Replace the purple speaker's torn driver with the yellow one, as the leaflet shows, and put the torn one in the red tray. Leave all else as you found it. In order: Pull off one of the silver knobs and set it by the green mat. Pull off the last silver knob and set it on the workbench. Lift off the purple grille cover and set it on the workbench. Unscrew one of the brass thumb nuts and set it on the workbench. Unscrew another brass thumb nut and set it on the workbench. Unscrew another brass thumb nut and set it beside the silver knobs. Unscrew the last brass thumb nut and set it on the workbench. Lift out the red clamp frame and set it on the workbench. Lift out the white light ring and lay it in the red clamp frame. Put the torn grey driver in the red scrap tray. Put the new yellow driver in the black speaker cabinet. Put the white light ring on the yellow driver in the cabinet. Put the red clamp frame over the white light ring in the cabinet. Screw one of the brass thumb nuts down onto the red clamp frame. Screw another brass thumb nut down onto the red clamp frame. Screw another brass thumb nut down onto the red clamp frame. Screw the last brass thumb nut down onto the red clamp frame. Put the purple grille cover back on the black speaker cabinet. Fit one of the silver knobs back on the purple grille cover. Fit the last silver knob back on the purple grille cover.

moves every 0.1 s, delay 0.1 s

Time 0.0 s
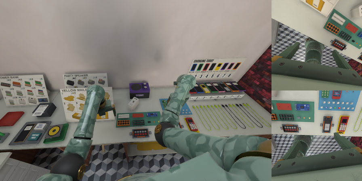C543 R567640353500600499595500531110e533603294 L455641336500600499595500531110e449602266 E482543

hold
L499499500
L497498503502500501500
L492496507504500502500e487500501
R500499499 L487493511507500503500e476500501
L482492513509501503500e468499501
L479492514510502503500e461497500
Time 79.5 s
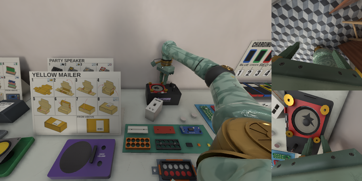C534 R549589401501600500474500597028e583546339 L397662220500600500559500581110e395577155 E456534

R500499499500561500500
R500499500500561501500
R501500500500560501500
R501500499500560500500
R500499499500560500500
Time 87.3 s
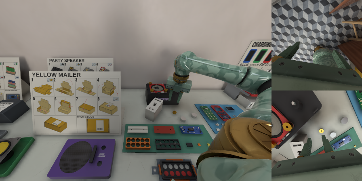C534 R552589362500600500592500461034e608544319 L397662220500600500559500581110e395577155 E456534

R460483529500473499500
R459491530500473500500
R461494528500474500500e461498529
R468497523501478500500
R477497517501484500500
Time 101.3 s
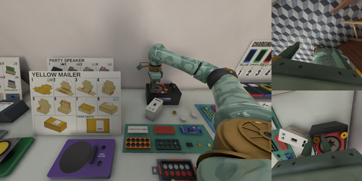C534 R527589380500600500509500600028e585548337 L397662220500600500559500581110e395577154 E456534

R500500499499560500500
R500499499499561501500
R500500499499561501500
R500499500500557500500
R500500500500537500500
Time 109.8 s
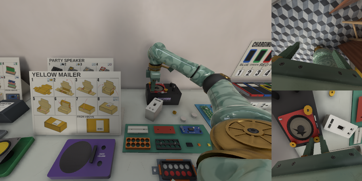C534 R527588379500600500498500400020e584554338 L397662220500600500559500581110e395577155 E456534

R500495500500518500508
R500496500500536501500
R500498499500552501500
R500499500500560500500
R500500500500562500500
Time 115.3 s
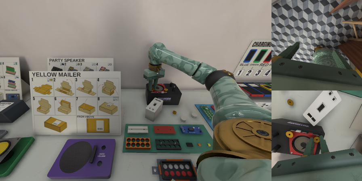C534 R527588379500600499428499430020e584551338 L397662220500600500559500581110e395576155 E456534

R500499501501439500500
R500499501501443500500e499502500
R500499500501464500500
R500499500501487500510
R500497500500501500508
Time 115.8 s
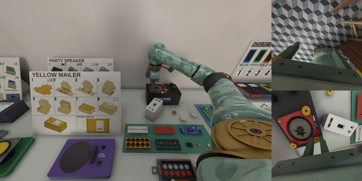C534 R527588380500600500497500400021e584553338 L397662220500600500559500581110e395577155 E456534

R500495500500511500500
R500496499500530500500
R501499499500549500500
R501500500500558501500
R500499500499560501500
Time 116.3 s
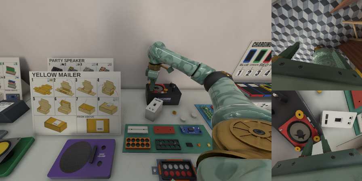C534 R527587380500600500448500415028e584551338 L397662220500600500559500581110e396577155 E456534

R500499499499560500500
R500499499499560500500
R500500500500560500500
R500500500500561500500
R500500499500560500500
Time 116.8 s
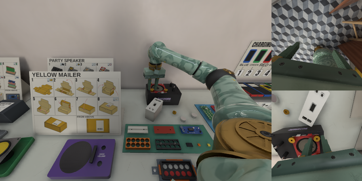C534 R527587380500600500400500507028e585548338 L397662220500600500559500581110e395577155 E456534

R500499499500560501500
R501499500499560501500
R501499500499559500500
R500499500499560500500
R500500499499557500500
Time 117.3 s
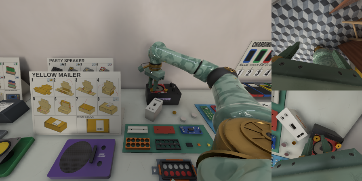C534 R527587380500600500460500592028e585547338 L397662220500600500559500581110e395577155 E456534

R500502499500536500500
R500504500500513500500
hold
hold
hold
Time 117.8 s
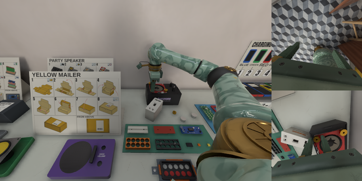C534 R527588380500600500503500600028e585547337 L397662220500600500559500581110e395577155 E456534

R501499499500492500488
R501499499500482500500
R501500500501464500500
R500500500501448500500
R500500500501440500494
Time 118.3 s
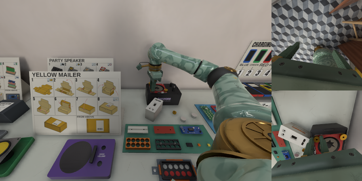C534 R527588380500600500465500594020e585547338 L397662220500600500559500581110e396577155 E456534

R500500500501439500500
R501500500501439500500
R501499500501439500500e499500501
R501498500501439500500
R500497500501439500500
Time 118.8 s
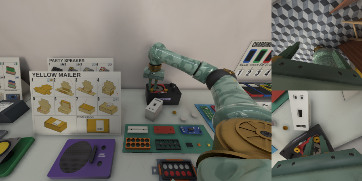C534 R527588379499600500401499510020e585549337 L397662220500600500559500581110e396577154 E456534

R500497500501439499500
R500497500501439500500
R500497500501438500500
R500499500501443500500
R500500500500463500500
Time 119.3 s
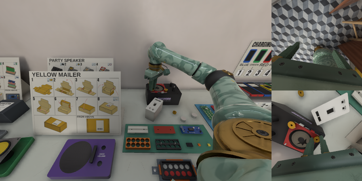C534 R527587380500600500447500415020e584551338 L397662220500600500559500581110e395577155 E456534

R501499499500486500500
hold
hold
R500500500
hold
R500499500
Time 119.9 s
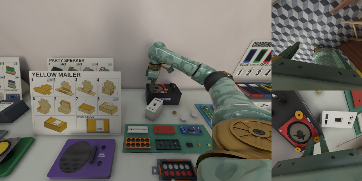C534 R527587379500600500466500406020e584551338 L397662220500600500559500581110e396577154 E456534

R500494499
R501489498500502500500
R506486493500513500500
R511486487500527500500
R515492480500540500500
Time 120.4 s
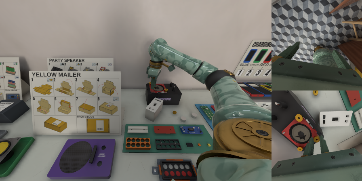C534 R530582377500600501449500414020e587549337 L397662220500600500559500581110e396577154 E456534

R518500475499548500500
R520505473499551501500
R521506473499552501500
R520507473499553501500
R520507474498553500500
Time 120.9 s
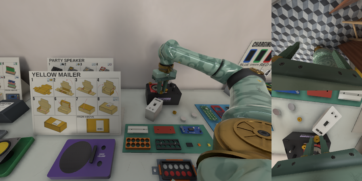C534 R539584364499600501401499488020e601544326 L397662220500600500559500581110e395577154 E456534

R520507474498553500500
R520507474499552500500e521490476
R521508473499553500500e523490472
R520511474499552501500
R517518477499545500500
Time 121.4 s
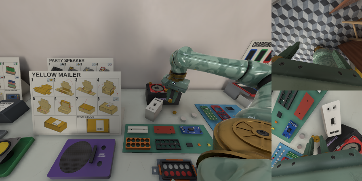C534 R550589350499600500434499575020e612538313 L397662220500600500559500581110e395577155 E456534

R514525482499537500500
R508530489500523500500
R504533495500510500500
R501533498500503500500e500507502
R501531500
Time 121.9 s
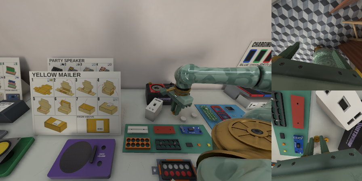C534 R554605345500600500466500594020e615536308 L397662220500600500559500581110e395577155 E456534

R500524500
R500516500
R500509500
R500505500
R500502499
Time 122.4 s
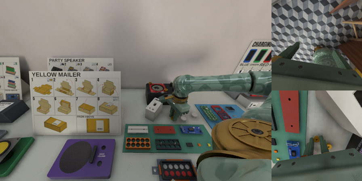C534 R554612345500600500466500594020e614537310 L397662220500600500559500581110e395576155 E456534

hold
hold
R500500500
hold
hold
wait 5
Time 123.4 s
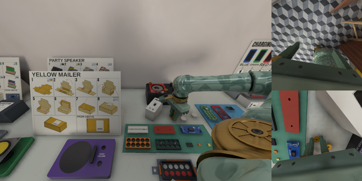C534 R554612345500600500466500594020e614537310 L397662220500600500559500581110e395576154 E456534

R500500500500500500510
R500500500500500500508
hold
hold
R500498499
R501495499
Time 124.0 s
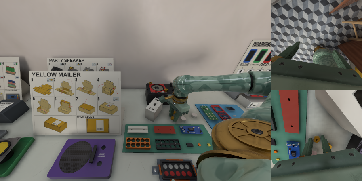C534 R554612345500600500466500594028e614537310 L397662220500600500559500581110e395576154 E456534

R501488499
R500477499
R500466501500503500500
R500458506500515500500
R499457511500528500500e498495502
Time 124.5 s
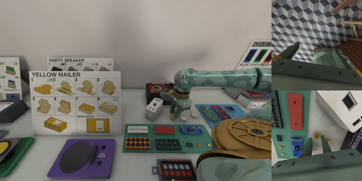C534 R554601345500600500469500595028e615534307 L397662220500600500559500581110e395576154 E456534

R498467516499541501500e494496508
R497478521499550501500e492497512
R497487522499555500500e491498514
R497491522500556500500e490499514
R497493522500555500500e491500513
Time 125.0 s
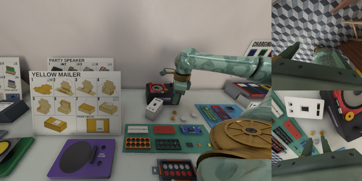C534 R552588355500600500549500587028e611533313 L397662220500600500559500581110e395576154 E456534

R497493522500555501506e491503513
R497493522500555501500
R497494522500554500500
R497495521500554500500
R497495521500555500500
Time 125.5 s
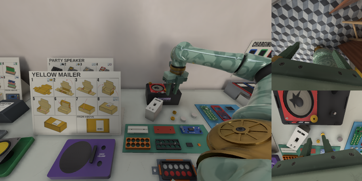C534 R551585366500600499600500506034e606535320 L397662220500600500559500581110e395577155 E456534

R497495522500556501500
R497496522500554501500
R497496521501553500500
R497497519500548500500
R498498511500529500500
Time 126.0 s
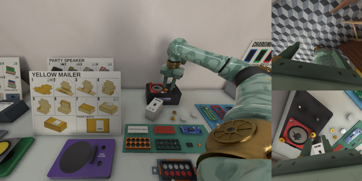C534 R549583378499600500559500420034e598546328 L397662220500600500559500581110e395577154 E456534

Re498501503
hold
hold
R501500500
R501502500500501500500
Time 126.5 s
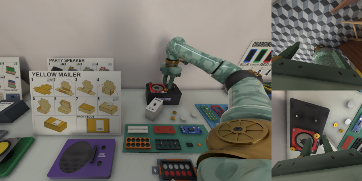C534 R549582380499600500546500411034e598546329 L397662220500600500559500581110e395576154 E456534

R500507500501503499500
R500513499501504499500
R500515500500503500500
R500513500500502500500
R500507500
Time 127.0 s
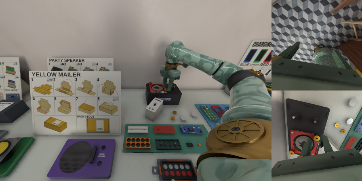C534 R549588380500600500541500409034e599546328 L397662220500600500559500581110e395576154 E456534

hold
hold
R500499499500496500466
R500499499500489500500
R500500499500470500500
